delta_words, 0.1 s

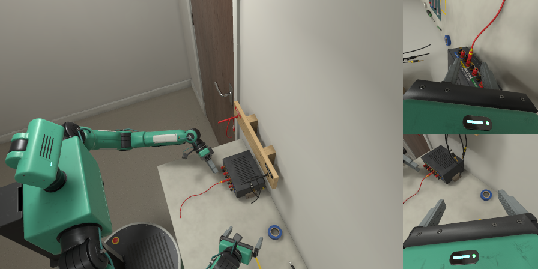R 50 1145 349, 40 58 71, 91 -14 -40, 110. L -65 1321 730, 49 53 -69, -19 84 50, 42. Base. Camera 1409, -8 81 58, 100 10 0

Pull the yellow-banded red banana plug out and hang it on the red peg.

R right 0 L right 4 down 2 near 4 tipaway 1 cw 1 tipright 1 B500500500
